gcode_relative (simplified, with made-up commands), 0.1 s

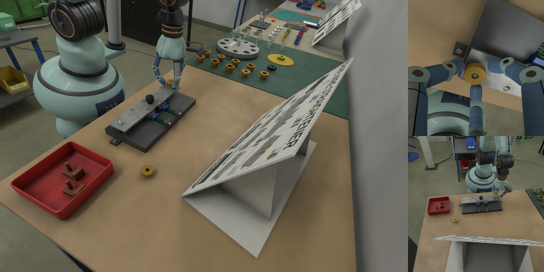R 302 38 65, -1 -1 -100, -13 -99 1, 36, tips 0 -26 147, 22 13 147, -22 13 146. Base. Camera 650 -495 423, -26 68 -68, 88 45 12

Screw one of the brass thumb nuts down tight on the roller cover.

G91 G1 X0.0 Y0.0 Z0.0 A0.0 B0.0 C12.0 S36.7
M100 (middle) -1.3 0.1 0.0
